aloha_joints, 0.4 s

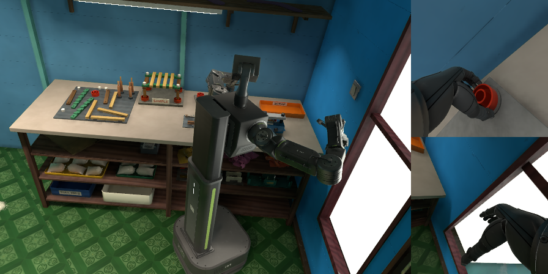R joints 135 79 -118 128 78 -73 50, 451 -300 276, 0 0 -100, 100 0 0, 81, tips 13 -10 103, 18 89 104, 3 90 105, -11 90 102, -24 88 86. L joints 79 69 -106 47 74 -40 56, 508 699 43, 3 -1 -100, -50 -86 0, 55, tips 13 -3 105, 18 -70 105, 3 -71 105, -11 -65 103, -23 -66 92. Torso joints 697. Base. Camera -772 -1026 1184, 43 68 -59, 87 -48 8
[1.375, 1.197, -1.855, 0.821, 1.300, -0.693, 0.971, 0.68, 0.013, -0.003, 0.105, 0.018, -0.070, 0.105, 0.003, -0.071, 0.105, -0.011, -0.065, 0.103, -0.023, -0.066, 0.092, 2.355, 1.385, -2.065, 2.232, 1.365, -1.275, 0.873, 1.00, 0.013, -0.010, 0.103, 0.018, 0.089, 0.104, 0.003, 0.090, 0.105, -0.011, 0.090, 0.102, -0.024, 0.088, 0.086, 0.697, 0.000, 0.000, 0.000]

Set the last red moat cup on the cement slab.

[1.497, 1.285, -1.820, 0.959, 1.216, -0.826, 0.974, 0.96, 0.013, 0.006, 0.105, 0.018, -0.083, 0.105, 0.003, -0.084, 0.105, -0.011, -0.084, 0.102, -0.023, -0.084, 0.088, 2.356, 1.386, -2.065, 2.233, 1.365, -1.276, 0.873, 1.00, 0.013, -0.010, 0.103, 0.018, 0.089, 0.104, 0.003, 0.090, 0.105, -0.011, 0.090, 0.102, -0.024, 0.088, 0.086, 0.697, 0.000, 0.000, -0.001]
